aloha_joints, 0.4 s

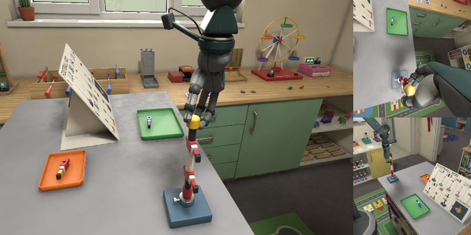R joints -72 47 97 36 127, 215 523 1055, -34 49 -80, 46 -66 -60, 38, tips 16 21 124, 24 73 126, 6 73 125. Torso joints 866. Base. Camera -160 721 1282, 81 -35 -47, -37 -93 4
[-1.250, 0.826, 1.691, 0.626, 2.214, 0.39, 0.016, 0.021, 0.124, 0.024, 0.073, 0.126, 0.006, 0.073, 0.125, 0.866, 0.000, 0.000, 0.000]

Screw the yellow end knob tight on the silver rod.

[-1.219, 0.882, 1.572, 0.690, 1.333, 0.39, 0.016, 0.021, 0.124, 0.024, 0.073, 0.126, 0.006, 0.073, 0.125, 0.866, 0.000, 0.000, 0.000]
